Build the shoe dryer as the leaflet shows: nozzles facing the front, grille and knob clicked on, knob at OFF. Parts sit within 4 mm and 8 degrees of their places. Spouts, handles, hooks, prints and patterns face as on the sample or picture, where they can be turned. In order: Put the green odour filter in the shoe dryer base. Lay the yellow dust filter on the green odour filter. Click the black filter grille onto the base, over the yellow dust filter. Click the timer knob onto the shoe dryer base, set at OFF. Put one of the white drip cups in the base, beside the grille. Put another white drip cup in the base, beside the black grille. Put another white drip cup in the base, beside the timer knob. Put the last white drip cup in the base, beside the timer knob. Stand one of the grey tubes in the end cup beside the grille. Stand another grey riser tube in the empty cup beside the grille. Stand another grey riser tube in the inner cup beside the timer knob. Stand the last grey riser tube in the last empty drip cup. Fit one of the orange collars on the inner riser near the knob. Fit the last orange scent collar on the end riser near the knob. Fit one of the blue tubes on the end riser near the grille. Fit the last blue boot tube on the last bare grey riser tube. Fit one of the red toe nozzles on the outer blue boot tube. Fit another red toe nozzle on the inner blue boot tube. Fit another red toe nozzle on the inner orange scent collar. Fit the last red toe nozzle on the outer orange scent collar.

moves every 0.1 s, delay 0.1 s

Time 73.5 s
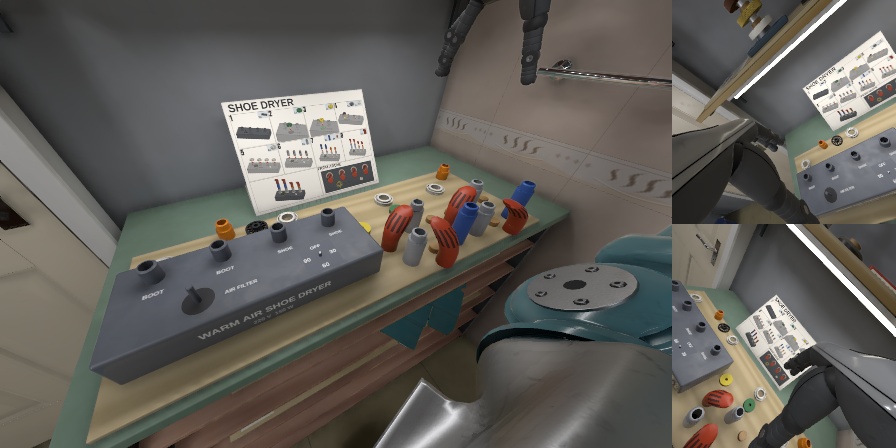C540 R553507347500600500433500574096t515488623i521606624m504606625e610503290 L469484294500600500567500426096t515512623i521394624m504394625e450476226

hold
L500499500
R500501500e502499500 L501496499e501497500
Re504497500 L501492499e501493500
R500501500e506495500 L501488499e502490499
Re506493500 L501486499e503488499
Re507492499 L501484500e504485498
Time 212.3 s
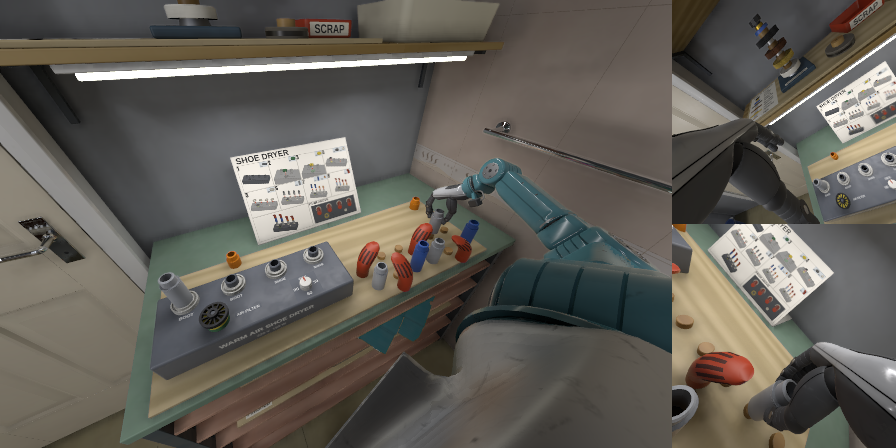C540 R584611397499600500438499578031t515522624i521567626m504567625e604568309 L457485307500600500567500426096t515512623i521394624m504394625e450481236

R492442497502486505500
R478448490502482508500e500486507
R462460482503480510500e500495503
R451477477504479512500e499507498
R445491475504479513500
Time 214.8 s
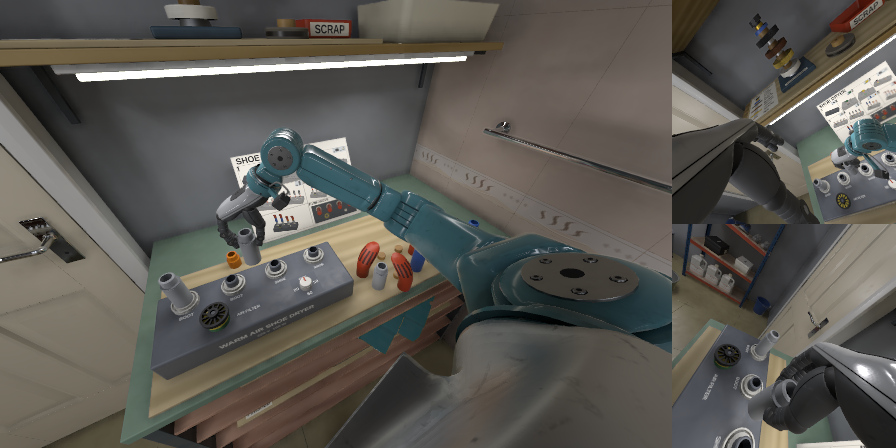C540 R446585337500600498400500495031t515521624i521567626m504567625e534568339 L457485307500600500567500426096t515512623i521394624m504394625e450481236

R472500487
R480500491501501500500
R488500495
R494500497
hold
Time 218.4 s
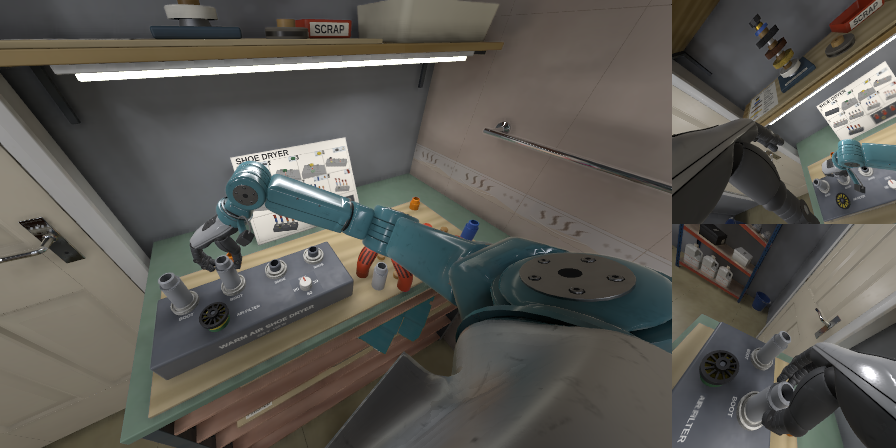C540 R437596333500600500400500496044t515516624i521575625m504574625e528573335 L457485307500600500567500426096t515512623i521394624m504394625e450481236

R515460502500495500500
R528464504500490500500t500498500
R541481506500485500500
R549500507500482500500
R552513507499480499500t500501500
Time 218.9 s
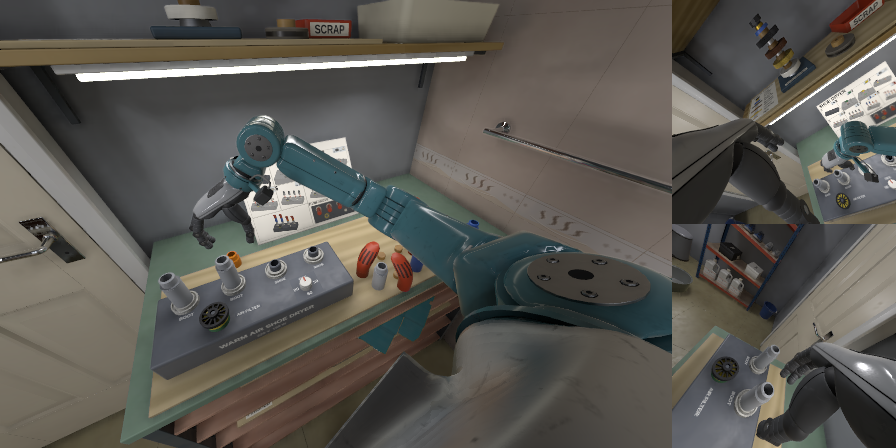C540 R448579335499600501402499483066t515506624i521587625m504586625e533566339 L457485307500600500567500426096t515512623i521394624m504394625e449481236

R553518507499480499500
R553520508500480499500
R553521508500481499500
R552521507499481500500
R552521507499480500500
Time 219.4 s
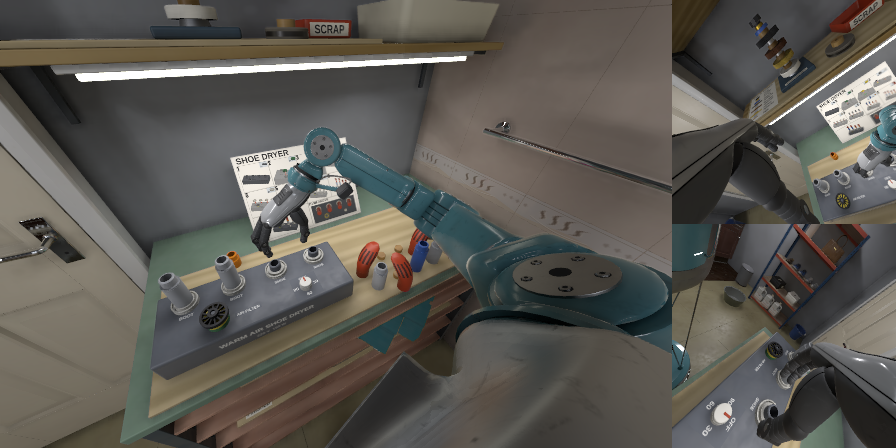C540 R476587339500600501414500449065t515507624i521587625m504586625e558569338 L457485307500600500567500426096t515512623i521394624m504394625e449481236

R553520507500480499500
R553520508500481499500
R552520508500481499500
R551520507500481499500
R550519507500481499500
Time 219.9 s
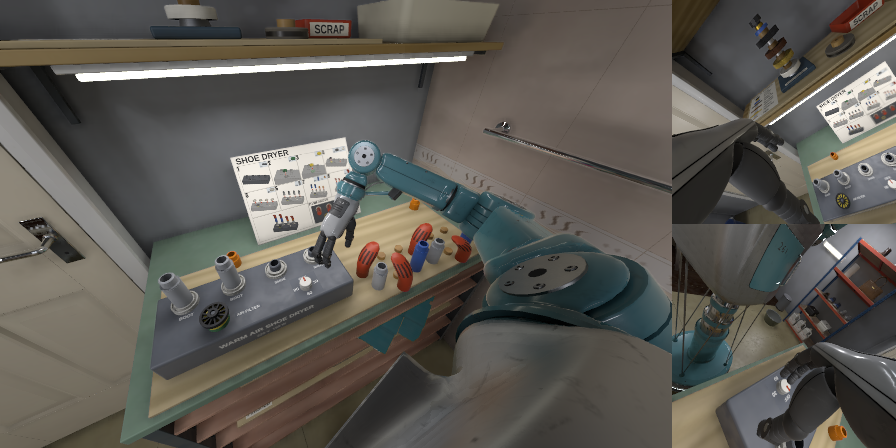C540 R504598343499600500438500422065t515507624i521587625m504586625e578565333 L457485307500600500567500426096t515512623i521394624m504394625e449481236

R548517507500482499500e523483492
R541515506500485499500
R532512504500488500500
R523509503500491500500
R515506502501494499500
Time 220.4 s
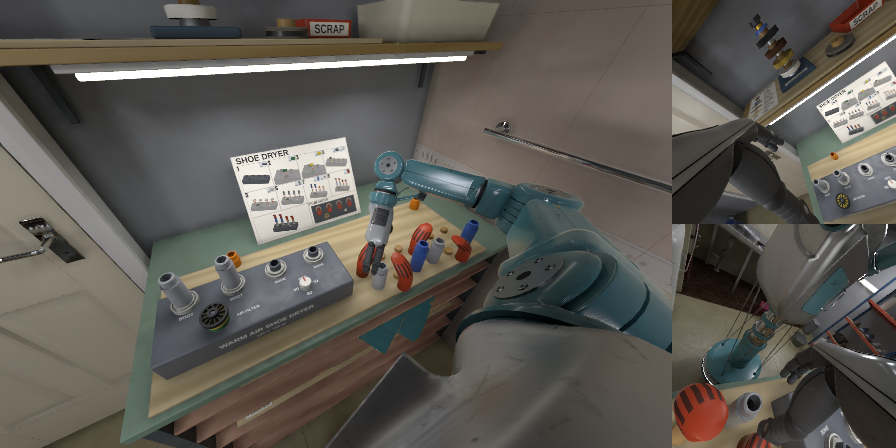C540 R529607346500600500465499406065t515507624i521587625m504586625e590557328 L457485307500600500567500426096t515512623i521394624m504394625e450481236

R508503501
R502500501500499500500
R500500500
hold
R500502500t500504500i500497500m500497500
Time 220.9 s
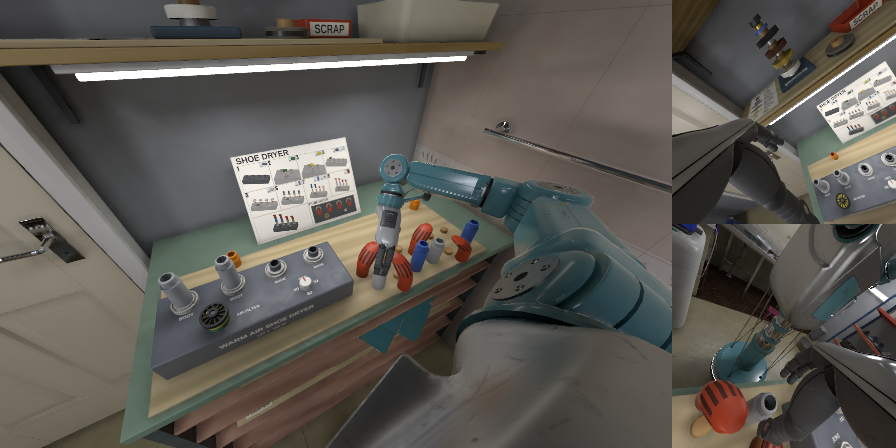C540 R532608346500600500469500405065t515507624i521587625m504586625e590556328 L457485307500600500567500426096t515512623i521394624m504394625e450481236

R499509501t500506500i500495500m500495500
R499518501
R500524501t500505500i500495500m500495500
R500526500t500505500i500495500m500495500
R500521500i500495500m500495500
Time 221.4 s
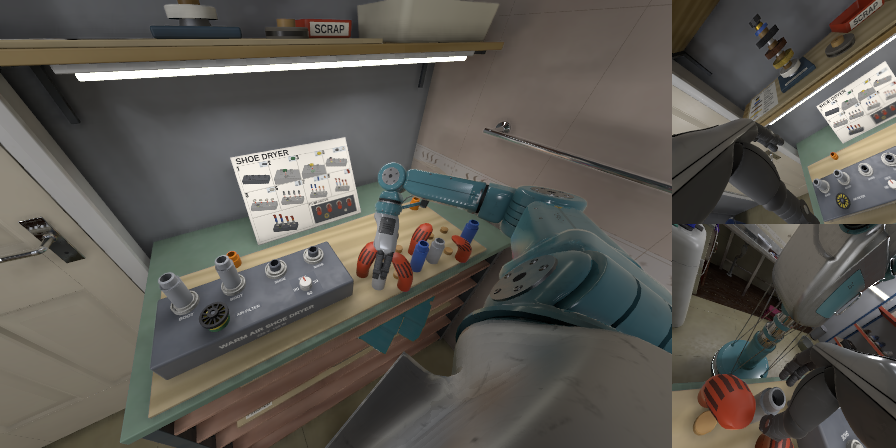C540 R532616347500600500469500405053t515513624i521581625m504581625e589560328 L457485307500600500567500426096t515512623i521394624m504394625e450481236

R500513500t500504500i500495500m500495500
R500506500t500504500i500495500m500495500
R500502500t500504500i500495500m500495500
Rt500504500i500495500m500495500
Rt500504500i501495500m500495500
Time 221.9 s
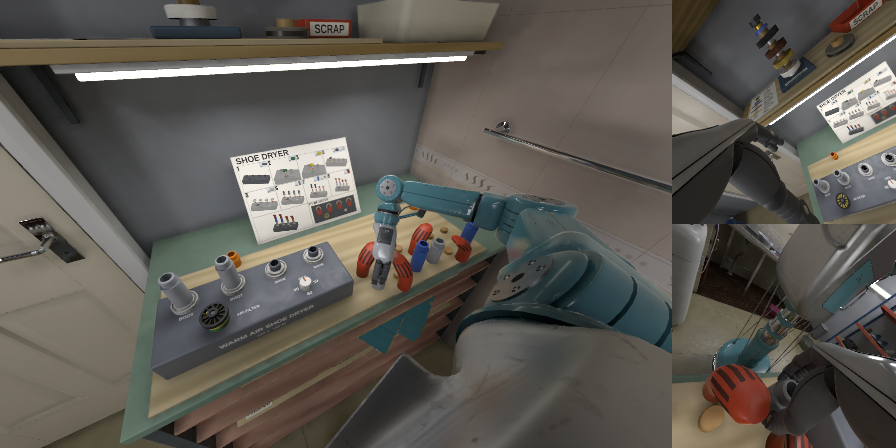C540 R532621347500600500469500405041t515518624i521574625m504574625e588562327 L457485307500600500567500426096t515512623i521394624m504394625e450481236

R500500500t500504500i501495500m500495500
Rt500504500i500495500m500495500
Rt499500500i500499500m500499500
Rt500505499i500497499m500499499
Rt501511498i500494498m500498498
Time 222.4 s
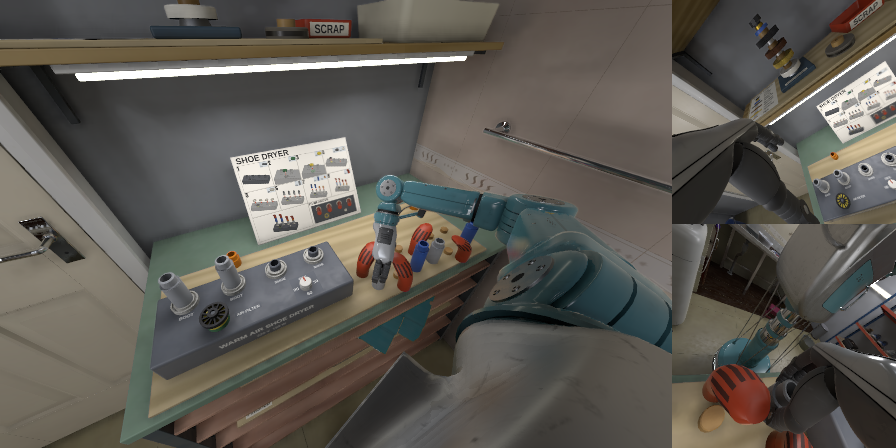C540 R532621347500600500469500405033t515520625i521569626m504568626e588562328 L457485307500600500567500426096t515512623i521394624m504394625e450481236

Rt501514497i499492498m500496498
R500499500
R500492500t501513497i499492498m500495499
R499483500500501500500
R495473500500503500500
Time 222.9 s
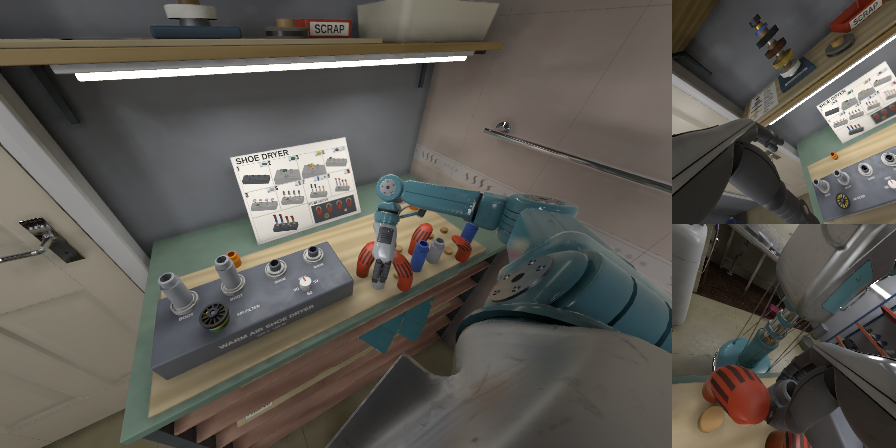C540 R532620347500600500469500405031t515522624i521569625m504568625e589562327 L457485307500600500567500426096t515512623i521394624m504394625e450481236

R490465500500506500500
R478461500500513500500
R466461499500520500500
R456469499500526500500
R450478499500530500500
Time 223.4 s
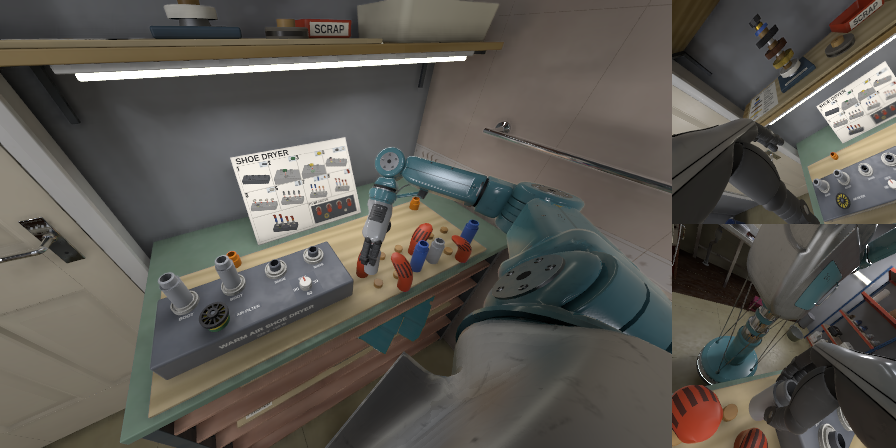C540 R523602347500600500452501413031t515522624i521569625m503568625e588558329 L457485307500600500567500426096t515512623i521394624m504394625e450481236

R448485499499531500500
R448487499499532501500
R447488499500532501500
R447488499500532500500
R448488499500531500500
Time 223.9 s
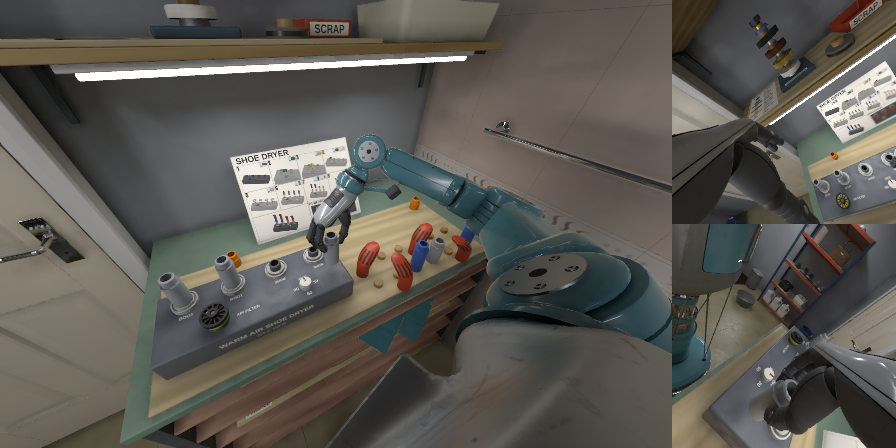C540 R495593346501600500412501453031t515522624i521569625m503568625e577564334 L457485307500600500567500426096t515512623i521394624m504394625e450481236

R450489499501530501500
R455490499501527501500
R460491499500524501500
R467493499500520501500
R474495499500516500500
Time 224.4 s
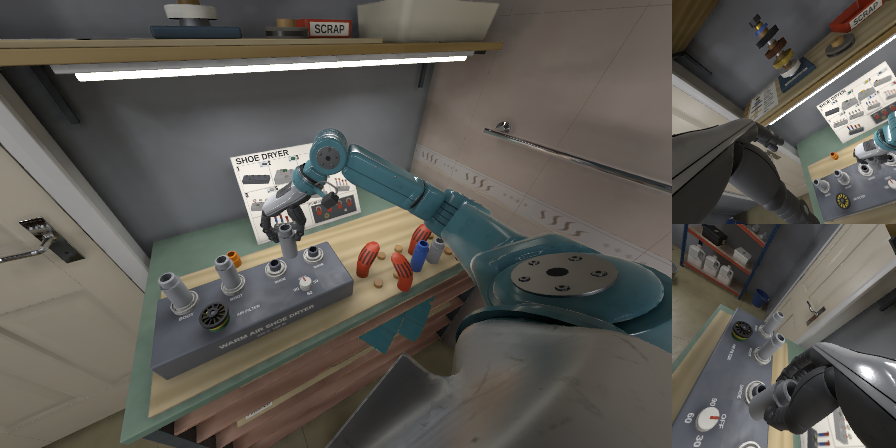C540 R468586345500600499400500507031t515522624i521569625m503568625e555568339 L457485307500600500567500426096t515512623i521394624m504394625e450481236

R482496500501512500500
R488497500501508500500
R494498500
R498500500
hold
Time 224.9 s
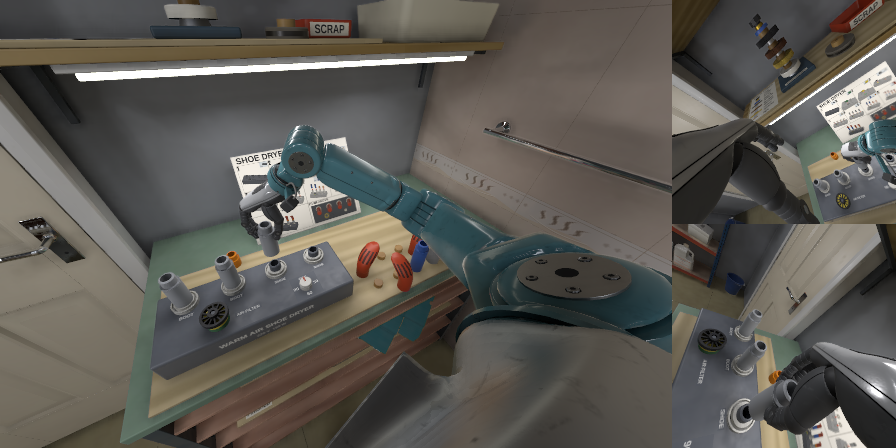C540 R461584345500600500403500522031t515522624i521569625m503568625e549568339 L457485307500600500567500426096t515512623i521394624m504394625e450481236

hold
R500507500500500501500t501516497i500489498m501494499
R500514499t502525493i500483495m501491497
R501518499t502529491i500481494m501490496
R501518499t502530491i499480494m501489496
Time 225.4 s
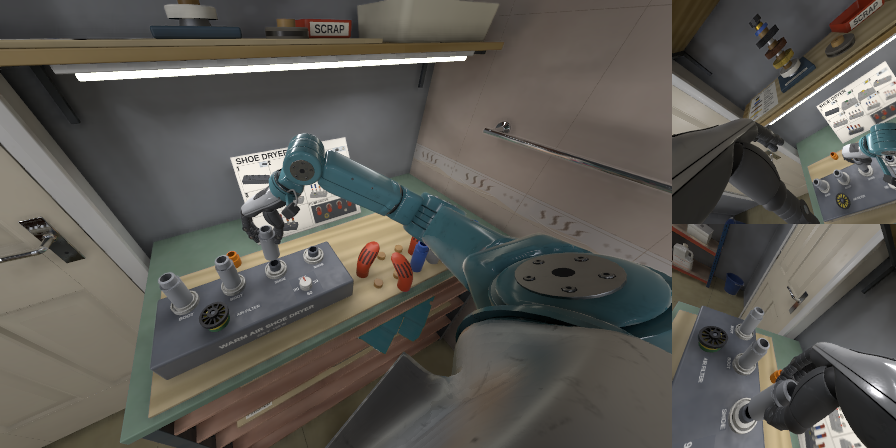C540 R461588345499600500403499522030t515523624i522568625m504568625e550570339 L457485307500600500567500426096t515512623i521394624m504394625e450481236

R500515499
R500511500t503530490
R500508500t504531490
R500507500
R500507500
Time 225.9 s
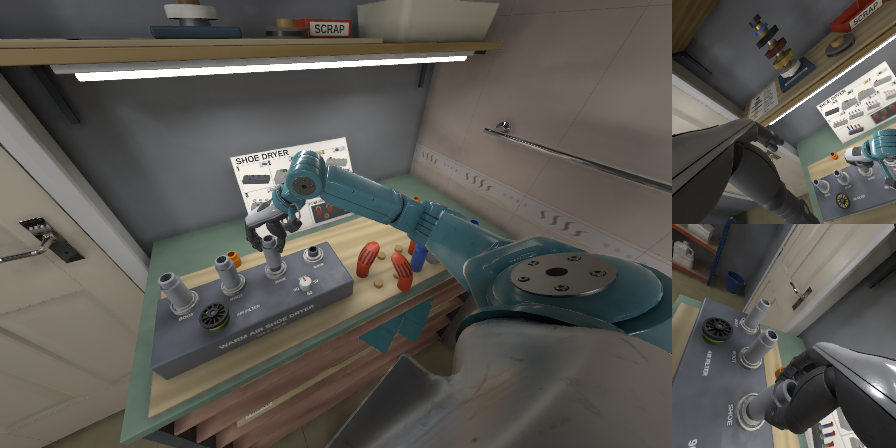C540 R461595345499600500403499522030t514523624i522567625m505568625e552573337 L457485307500600500567500426096t515512623i521394624m504394625e450481236

R500509500
R500511500
R500514500
R501516500
R501517500
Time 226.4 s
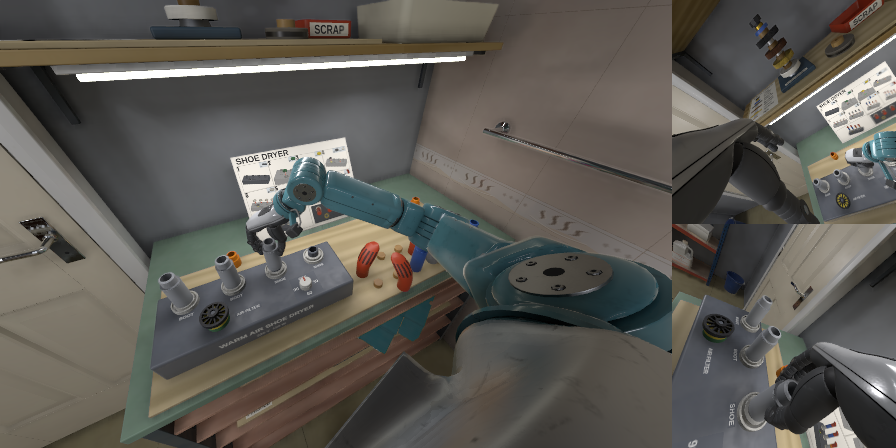C540 R460598345498600501403498522030t514523624i522567625m505568625e552574337 L457485307500600500567500426096t515512623i521394624m504394625e449481236

R501516500
R501513500
hold
hold
R501504500t503523494i499485496m500492498
R501499500t501508499i500495499m500497499
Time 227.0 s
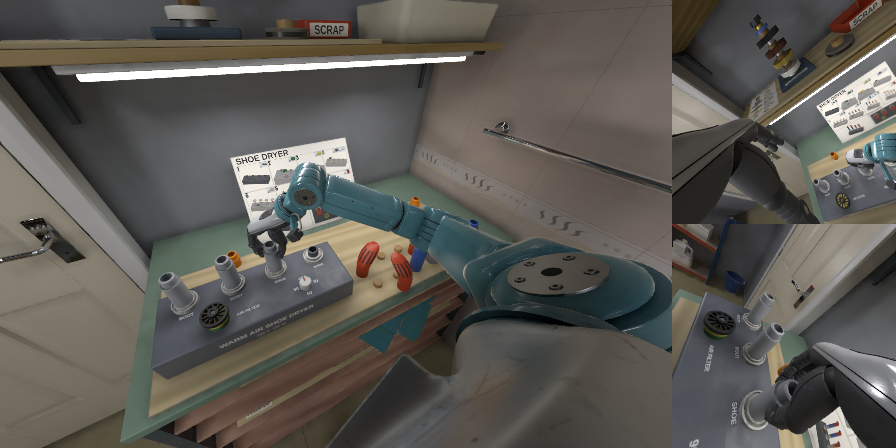C540 R460600345498600501403498522030t514523624i522567625m505568625e553575336 L457485307500600500567500426096t515512623i521394624m504394625e449481236

R501498500t500499500i500501500m500500499
Rt500499500m500501500
Rt500498500i500501500m500502500
R500498500t500498500i500501500m500502500
R500492500t500495500i500506500m500505500
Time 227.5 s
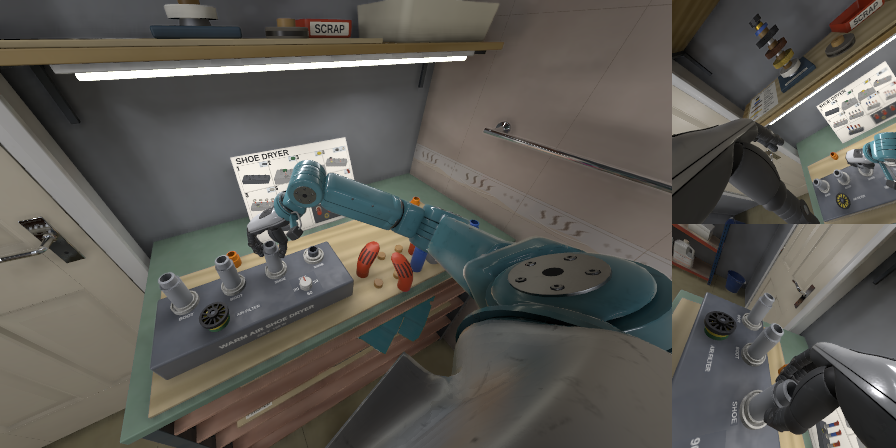C540 R461599345499600500402499522035t514521624i522570626m504570626e553575336 L457485307500600500567500426096t515512623i521394624m504394625e450481236

R500484500t501491500i499512499m500510499
R501473500500501500500t501487500i499516499m500514500e497487507
R503464501500502500500m500512500
R516459504500507500500i500506500
R531460507500513500500t500498500
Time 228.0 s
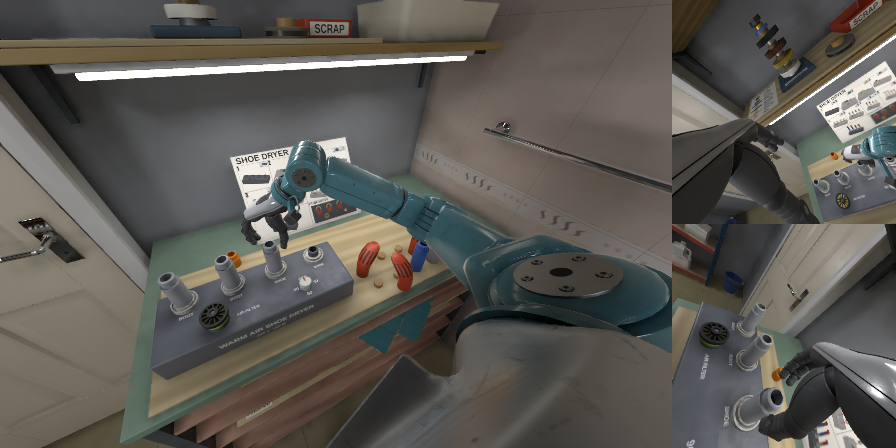C540 R461588345499600500403499524061t515509625i521585625m504584625e551569339 L457485307500600500567500426096t515512623i521394624m504394625e450481236

R547477510500521500500
R557497512499526500500
R562510514499527500500
R562514514500527499500
R562516514499528499500
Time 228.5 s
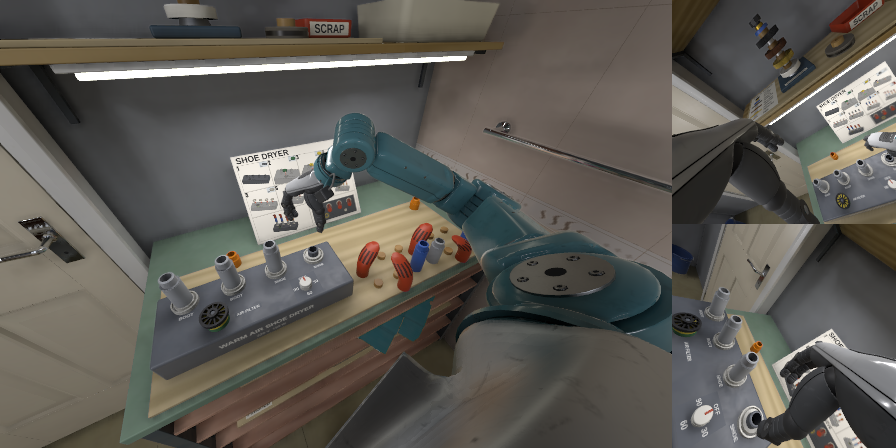C540 R487580351498600500419499559065t515507624i521587625m504587625e574561336 L457485307500600500567500426096t515512623i521394624m504394625e450481236

R561516514499528500500
R561516513500527499500e546416465
R561515513500527499500e529419464
R562515514500528500500e517440466
R563515515500529500500
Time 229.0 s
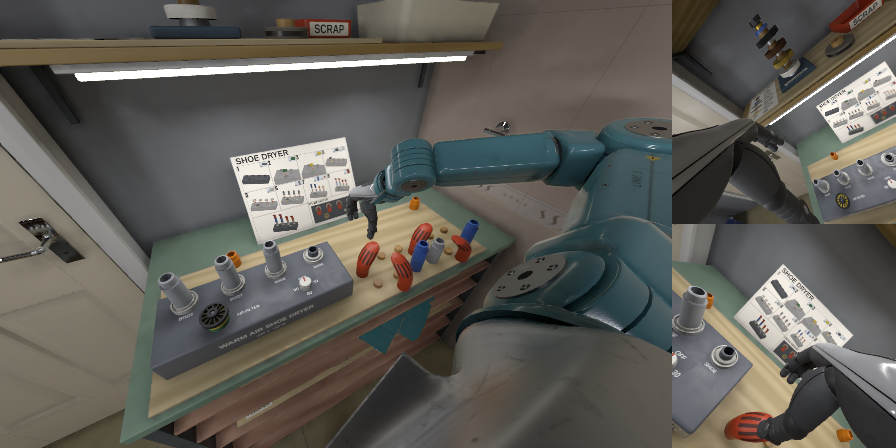C540 R519588358499600500458500591065t515507624i521587625m504587625e601527319 L457485307500600500567500426096t515512623i521394624m504394625e450481236

R563515514499528499500
R562515514499528499500
R561515514500528499500
R560516514500527499500
R554516512500524499500
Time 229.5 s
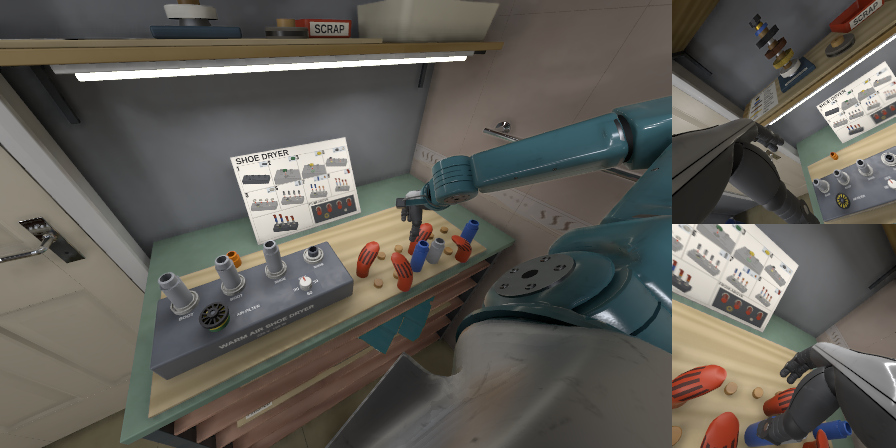C540 R553597365499600500510500600065t515507624i521587625m504587625e605512307 L457485307500600500567500426096t515512623i521394624m504394625e450481236

R547515510500521499500
R537515508500517499500
R527516506500512500500
R516514504500507500500
R508511502500504499500
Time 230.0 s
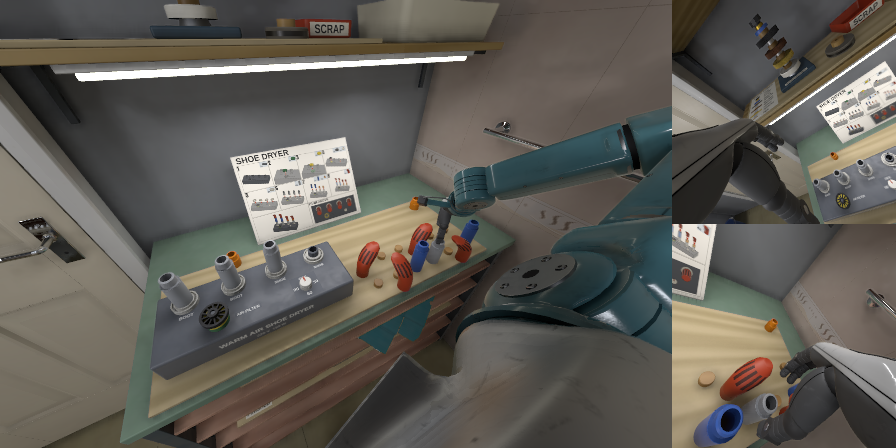C540 R576605371499600500544501590065t515507624i521587625m504587625e606512306 L457485307500600500567500426096t515512623i521394624m504394625e450481236

R503506500
hold
hold
R499500500
R499502500t500503500i500497500m500497500
R499509500t500505500i500495500m500495500
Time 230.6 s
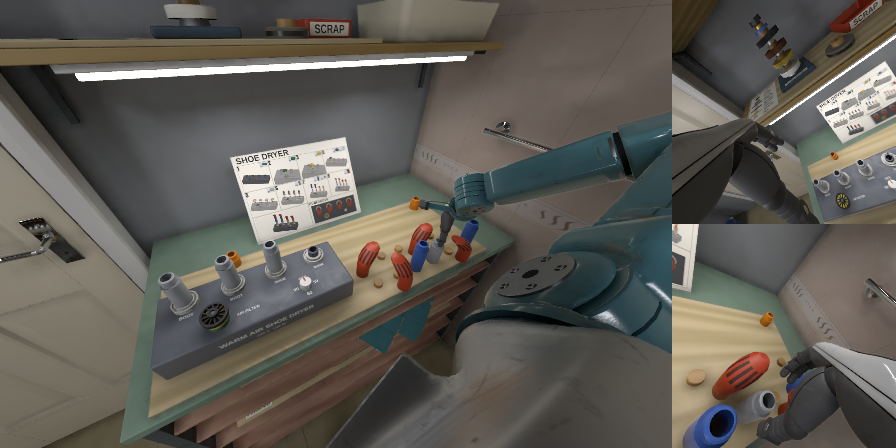C540 R579608371500600500547500588065t515507624i521587625m504587625e606514307 L457485307500600500567500426096t515512623i521394624m504394625e450481236

R500518500i500495500m500495500
R500524500t500504500i500495500m500495500
R499526500t500504500i500495500m500495500
R499521500t500504500i500495500m500495500
R500513500t500504500i500495500m500495500
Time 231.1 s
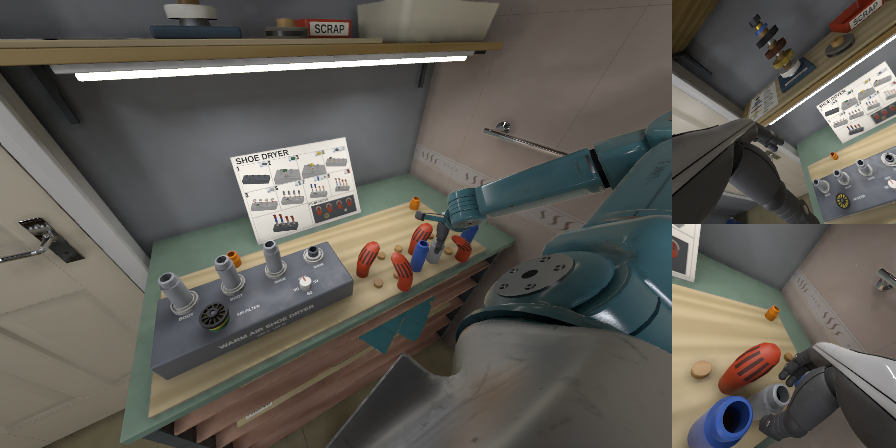C540 R578619371500600499547501588052t515513625i521579625m504579626e605522312 L457485307500600500567500426096t515512623i521394624m504394625e450481236

R500506500t500504500i500495500m500494500
Rt500504500i500495500m500495500
Rt500504500i500495500m500495500
Rt500504500i500495500m500494500
Rt500505500i500495500m500494500
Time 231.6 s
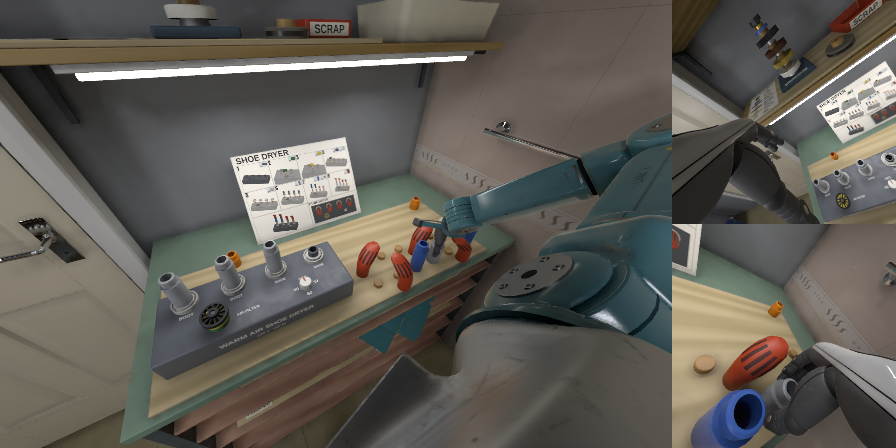C540 R578621371500600500547500588040t515518625i521572625m504572626e605523313 L457485307500600500567500426096t515512623i521394624m504394625e450481236

Rt500505500i500495500m500494500
Rt500500499i500501500m500494500
Rt500505499i500498499m500499499
Rt501510498i500495498m500498498
Rt501511498i500494499
